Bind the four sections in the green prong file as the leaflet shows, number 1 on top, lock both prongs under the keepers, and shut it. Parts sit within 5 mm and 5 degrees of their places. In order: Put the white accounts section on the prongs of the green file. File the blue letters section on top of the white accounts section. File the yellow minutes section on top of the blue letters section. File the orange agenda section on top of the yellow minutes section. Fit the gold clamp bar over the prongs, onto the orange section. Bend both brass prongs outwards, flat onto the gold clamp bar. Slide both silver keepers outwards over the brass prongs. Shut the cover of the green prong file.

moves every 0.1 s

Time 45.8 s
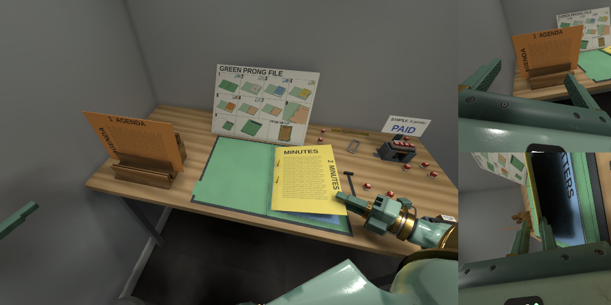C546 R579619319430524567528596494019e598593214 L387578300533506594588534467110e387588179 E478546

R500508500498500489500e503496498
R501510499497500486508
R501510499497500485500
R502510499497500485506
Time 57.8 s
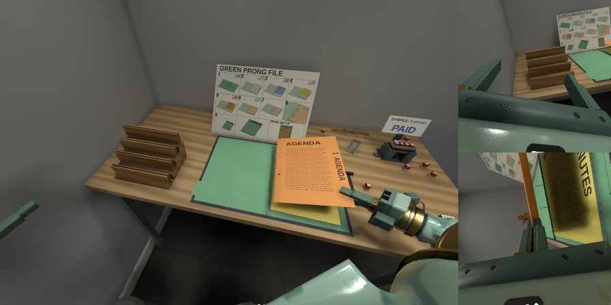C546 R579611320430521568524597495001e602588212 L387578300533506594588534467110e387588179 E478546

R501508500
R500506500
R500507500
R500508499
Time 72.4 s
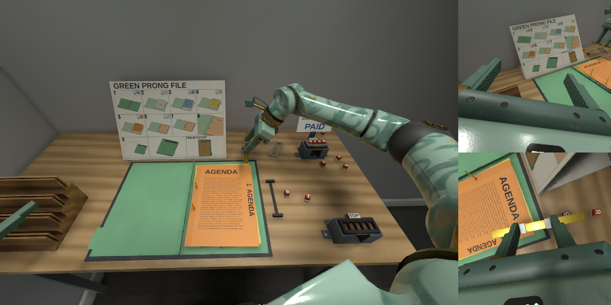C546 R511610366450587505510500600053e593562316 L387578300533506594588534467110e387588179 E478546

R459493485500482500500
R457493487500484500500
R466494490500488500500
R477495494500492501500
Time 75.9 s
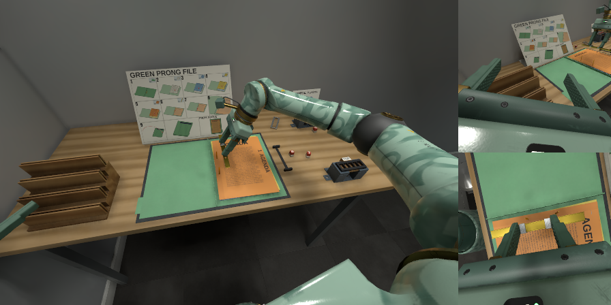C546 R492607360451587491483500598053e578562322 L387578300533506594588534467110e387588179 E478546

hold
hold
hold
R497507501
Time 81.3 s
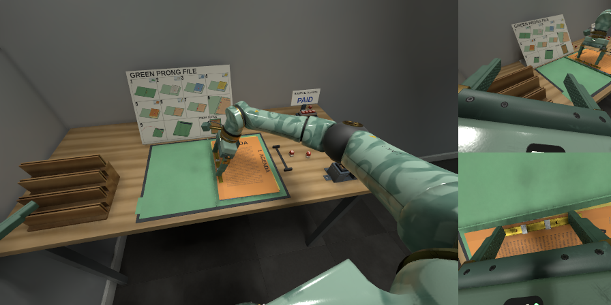C546 R485629362463593494483500599110e564568323 L387578300533506594588534467110e387588179 E478546

R501500500500500500460
R500500500500500500460
R500500500500500500460
R500499499500500500460
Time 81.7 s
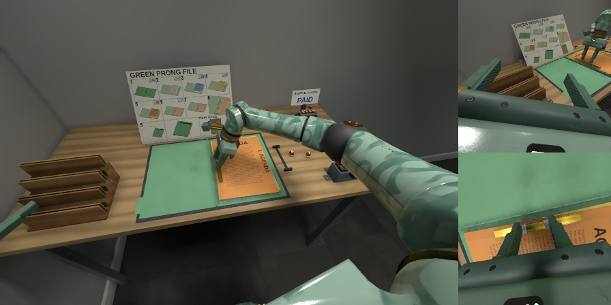C546 R485629362463593494483500599032e564568323 L387578300533506594588534467110e387588179 E478546

R500499499500500500467
hold
hold
R500500500
R500502500
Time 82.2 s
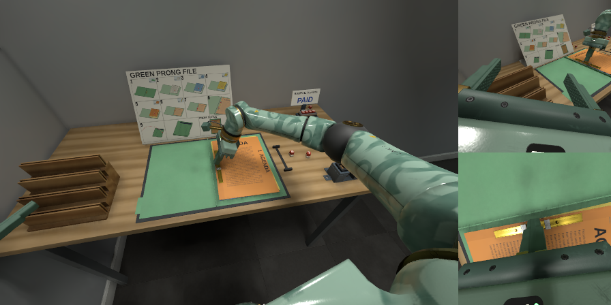C546 R485629362463593494483500599000e564568323 L387578300533506594588534467110e387588179 E478546

R500504500
R501505499
R501504499
R501503500
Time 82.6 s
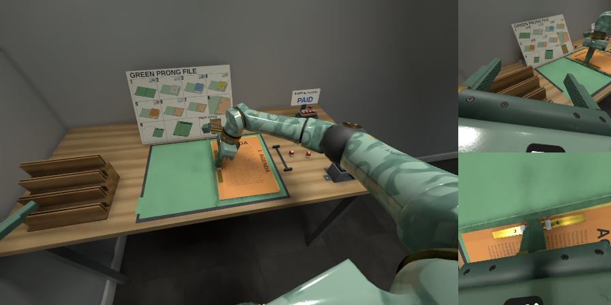C546 R485631362463593494483500599000e564569323 L387578300533506594588534467110e387588179 E478546

R500501500500500500540
R500500500500500500540
R500499500500500500540
R500499500500500500540
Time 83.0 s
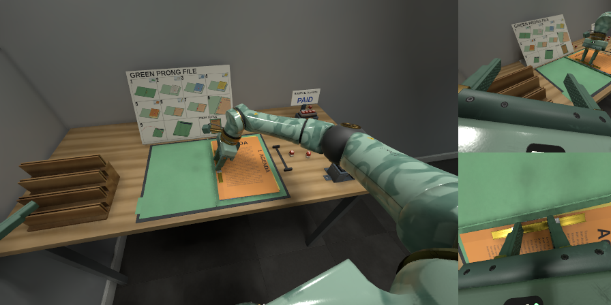C546 R485631362463593494483500599043e563569323 L387578300533506594588534467110e387588179 E478546

R500499500500500500540
R500500500500500500525
hold
hold
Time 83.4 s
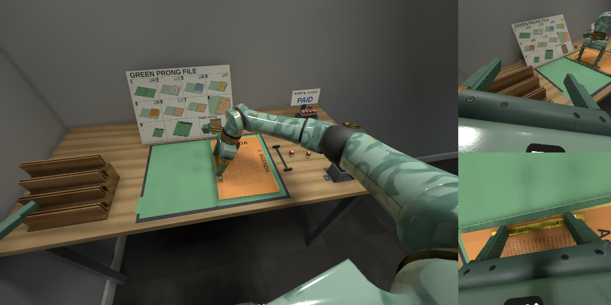C546 R485631362463593494483500599097e563569323 L387578300533506594588534467110e387588179 E478546

hold
hold
R501500500500500500490
hold
hold
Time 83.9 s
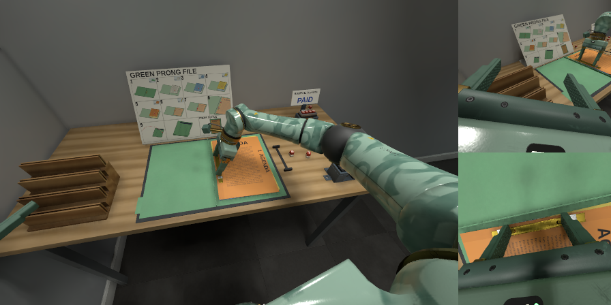C546 R485631362463593494483500599087e563569323 L387578300533506594588534467110e387588179 E478546

hold
R500495499
R499488499
R491483495
R478485486
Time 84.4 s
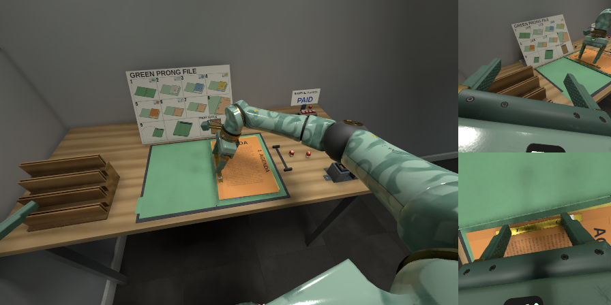C546 R484627362463593494484500599087e563567324 L387578300533506594588534467110e387588179 E478546

R467490478
R460495474
R457498472500500500497
R456499472
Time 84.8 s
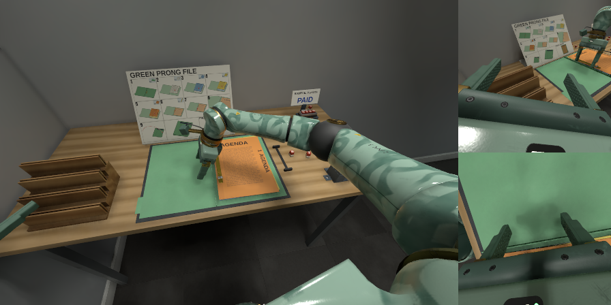C546 R468624351463593494484500599084e554567324 L387578300533506594588534467110e387588179 E478546

R456499472
R456499472e465506493
R456499472501499500497
R457499472
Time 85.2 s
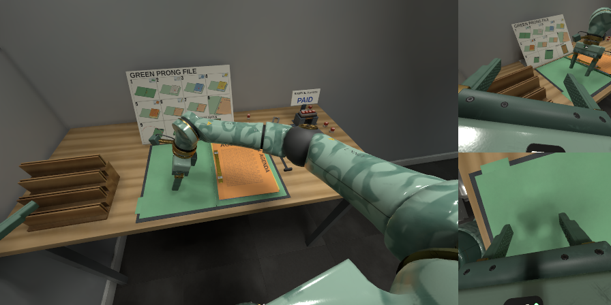C546 R449624339463593494483500599081e539569322 L387578300533506594588534467110e387588179 E478546

R457499472
R457499472
R458499473
R461498475
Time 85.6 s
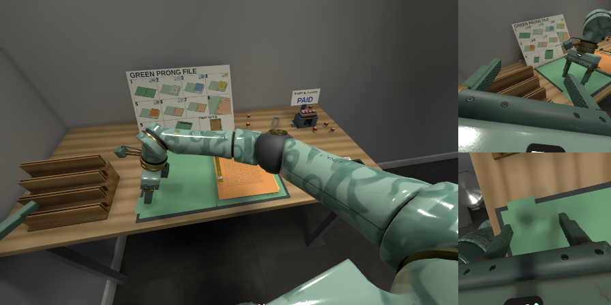C546 R430624327464593494483500599081e522568316 L387578300533506594588534467110e387588179 E478546

R468498480500500501497
R478499486
R488499492
hold
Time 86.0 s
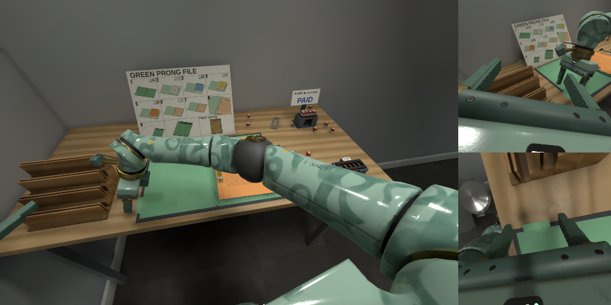C546 R420624321463593493483500598078e511567310 L387578300533506594588534467110e387588179 E478546

hold
R500500500
hold
hold
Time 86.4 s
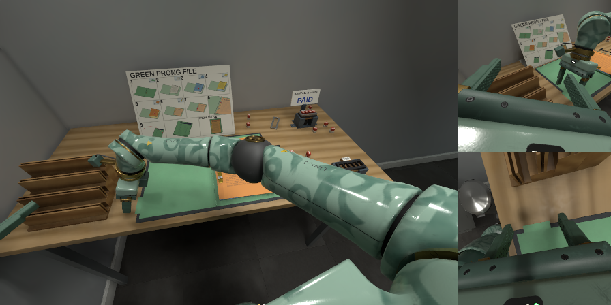C546 R420624321463593493483500599078e511567310 L387578300533506594588534467110e387588179 E478546

hold
R501509499
R501518499
R501523499
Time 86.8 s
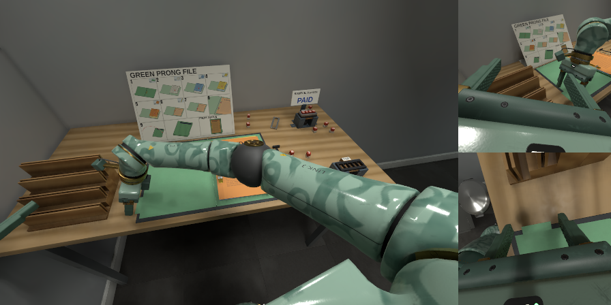C546 R420629321463593493483500599078e511569309 L387578300533506594588534467110e387588179 E478546

R501522499500501500490
R501517499
R501511499501500500500
R500504500
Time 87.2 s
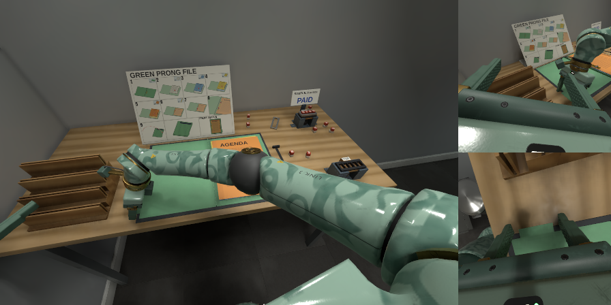C546 R420635321463593494483500599077e510572306 L387578300533506594588534467110e387588179 E478546

R500504500
hold
hold
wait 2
R500503501500500500500
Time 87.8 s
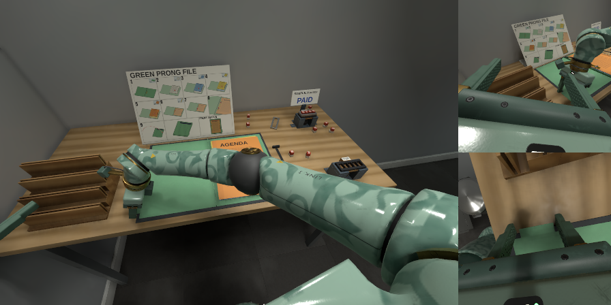C546 R420635320463593493483500599068e510572306 L387578300533506594588534467110e387588180 E478546

R500502501500500500496
hold
R500502500500500500496
R500502500500500500496
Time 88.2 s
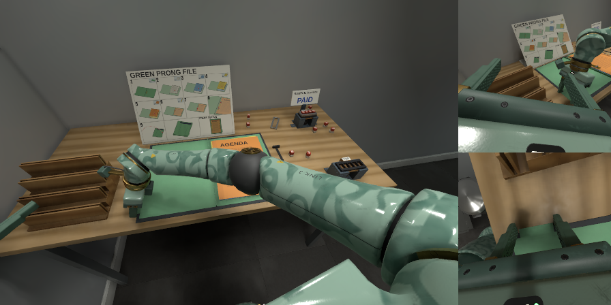C546 R420635320463593493483500599061e510572306 L387578300533506594588534467110e387588179 E478546

R500502500500500500496
R500502500500500500496
hold
R500502500500500500496
hold
R500502500500500500505
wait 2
R500497500
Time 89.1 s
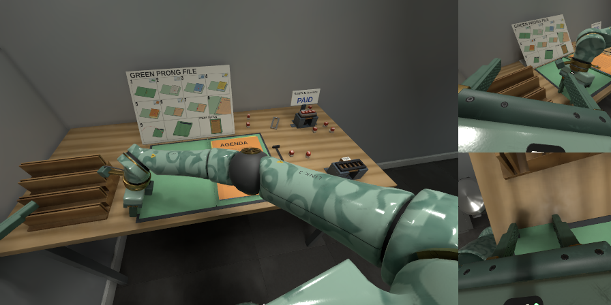C546 R420635321463593493483500599059e510572306 L387578300533506594588534467110e387588179 E478546

R500492500500500502500
R500483500499500503500
R501476500499500504500e513499510
R504465500498500506500e520497515
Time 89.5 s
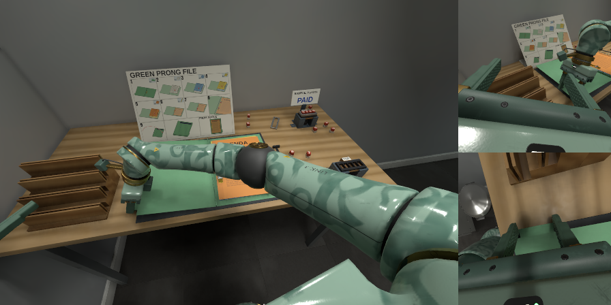C546 R420627320458591493483500599059e513571309 L387578300533506594588534467110e387588179 E478546

R507457501498500509500
R512451502498500510500
R516450502498500510500
R520450503497500510500
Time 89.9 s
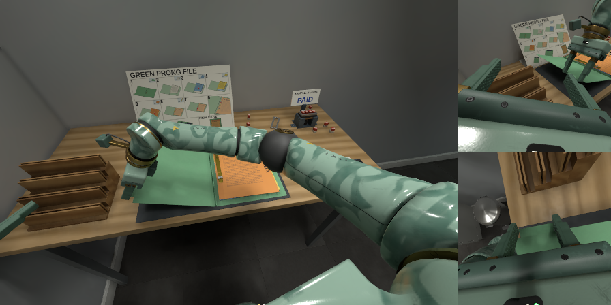C546 R426606321445583491483500599059e526569318 L387578300533506594588534467110e387588179 E478546

R524451504497500510500
R528454505498500510500
R532457506498500510500
R535460506498500510500e541501506
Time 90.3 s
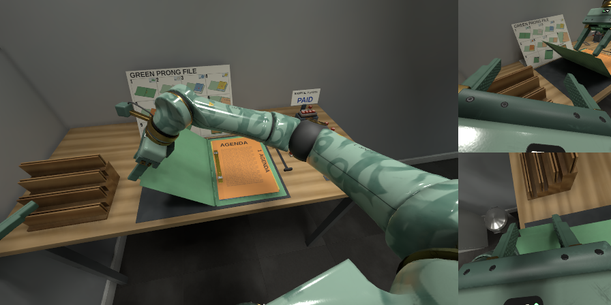C546 R438587324432573488483500599059e543567324 L387578300533506594588534467110e387588179 E478546

R538463507498500510500e543503503
R542467507498500509500e545503500
R544471508498500509500
R546476508498500509500
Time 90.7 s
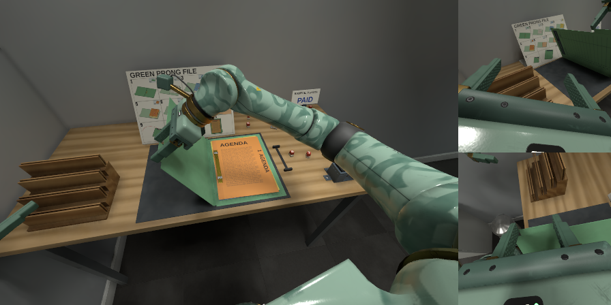C546 R456574327423562486483500599059e562568324 L387578300533506594588534467110e387588179 E478546

R548480509498500509500
R551485509498500509500
R551489510498501509500
R552494510498501511500
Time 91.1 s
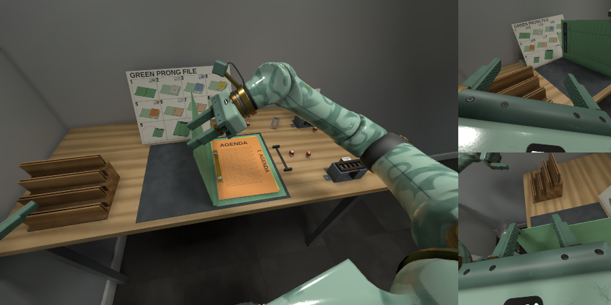C546 R477567330414549484482501598059e584570317 L387578300533506594588534467110e387588179 E478546

R551499510498501513500
R549503510497501515500
R547507510497501517500e536515461
R545512510497501517500
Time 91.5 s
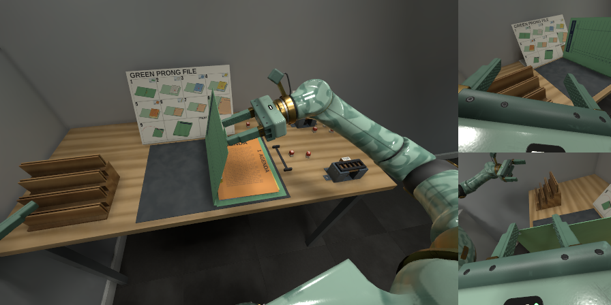C546 R498568334405525482481500598059e603575302 L387578300533506594588534467110e387588179 E478546

R546516510497501516500
R546521510497502512500
R546526510498502506500
R544531510500501500505
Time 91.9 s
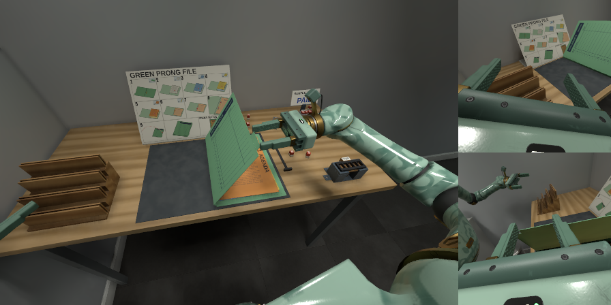C546 R518576337402509482482501598060e611579288 L387578300533506594588534467110e387588179 E478546

R542536509501501495500
R539541508501501492500
R535544507501501490500
R532549507502501488500
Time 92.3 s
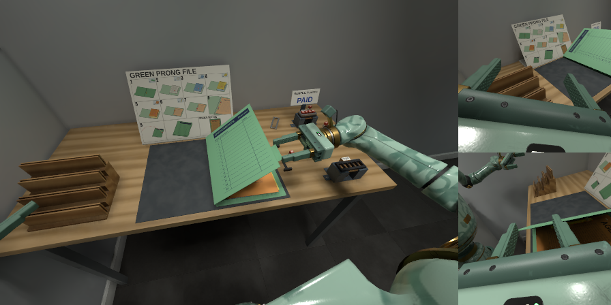C546 R535592340403519482482501598059e616575284 L387578300533506594588534467110e387588179 E478546

R528551506502501486500
R524554505503501484500
R520554503503500483500
R514548502503500484500
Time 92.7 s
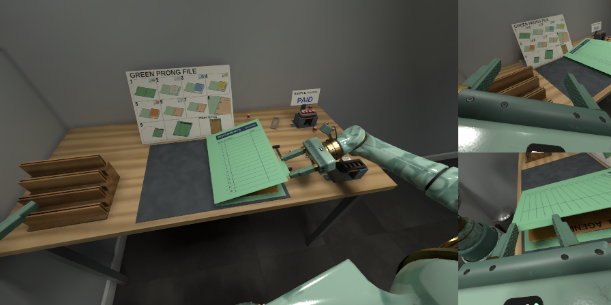C546 R544614342410540484483500598059e617574284 L387578300533506594588534467110e387588179 E478546

R509541501502500485500
R505531500502500488500
R503523500501500491500
R502517500501500493500
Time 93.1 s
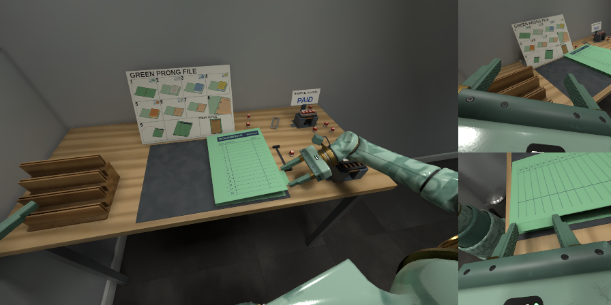C546 R546626343417554485483500599059e616575285 L387578300533506594588534467110e387588179 E478546

R501513500501500495500
R501507499500500497500
hold
R500500499
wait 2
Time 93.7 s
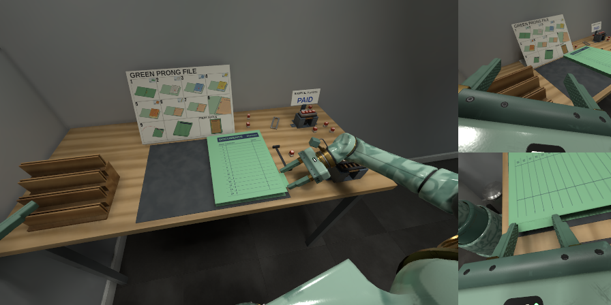C546 R547628343419557486483500599059e615575286 L387578300533506594588534467110e387588179 E478546

R500501499
R500502499
R500503499
R500503499
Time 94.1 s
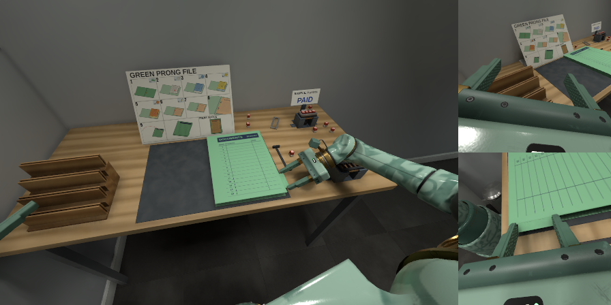C546 R546629343419557486483501599059e615576286 L387578300533506594588534467110e387588179 E478546

R500503499
R500502499
R500502499
R500503499
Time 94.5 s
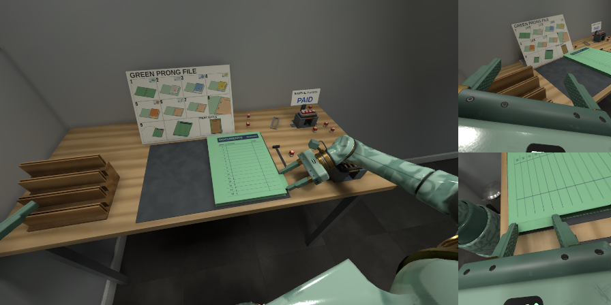C546 R547630343419557486483501599059e615576286 L387578300533506594588534467110e387588179 E478546

R500500500500500500500
hold
hold
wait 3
R500500499500500499517
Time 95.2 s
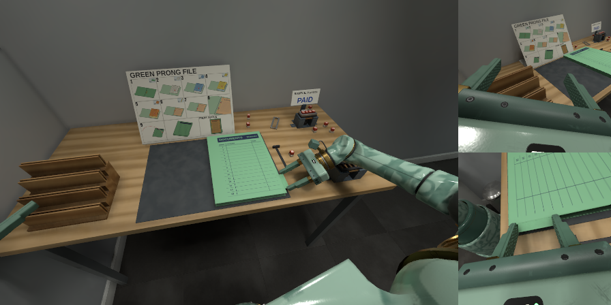C546 R547630343419557486483501599059e615576286 L387578300533506594588534467110e387588179 E478546

hold
hold
hold
hold
R500493500
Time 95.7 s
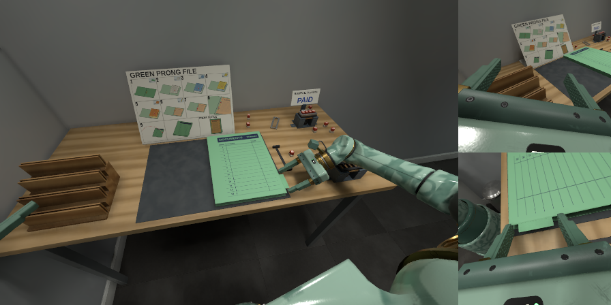C546 R546630342419557486483501599076e615576286 L387578300533506594588534467110e387588179 E478546

R500485500500500500507
R501478498501500495500
R500473494502500490508
R500472492503499486500
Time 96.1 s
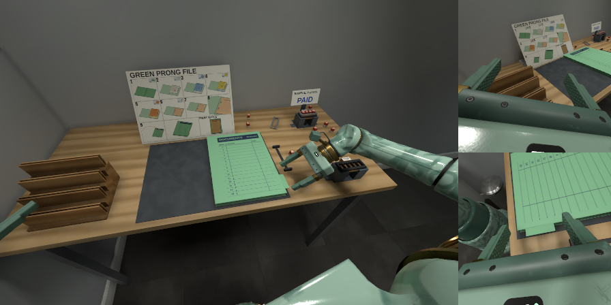C546 R547621341426566487483500599091e619568285 L387578300533506594588534467110e387588179 E478546

R501474491503499484507
R501477491503500483500
R501478491503500484500
R501482493502500488500
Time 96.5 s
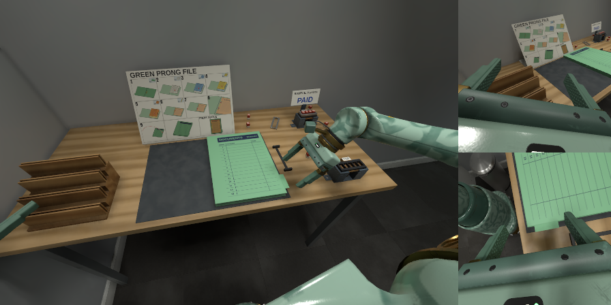C546 R547611337444582491483500599098e623554287 L387578300533506594588534467110e387588179 E478546

R501488496501500492500
R501494498501500496500
R501497499500500499503
R500499499500500500500
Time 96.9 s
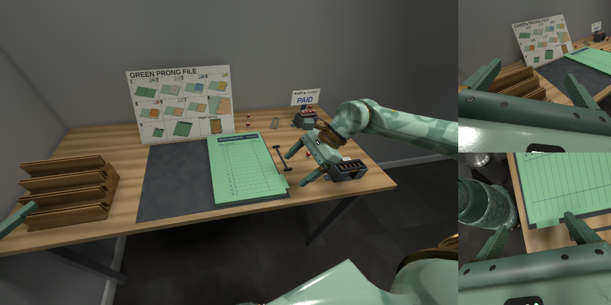C546 R547609337448585491484500599101e623551287 L387578300533506594588534467110e387588179 E478546

hold
hold
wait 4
R499500499
hold
